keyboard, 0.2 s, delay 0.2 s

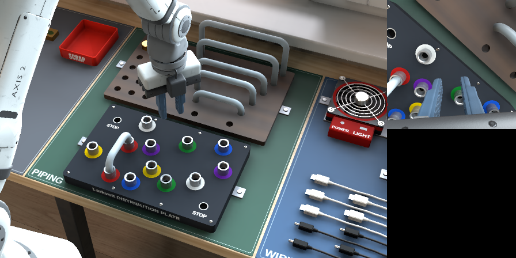R -52 865 833, 0 100 0, 91 0 41, 25. Camera 939, -1 74 67, 100 1 0

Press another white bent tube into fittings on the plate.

> d18 f3 w14 q8
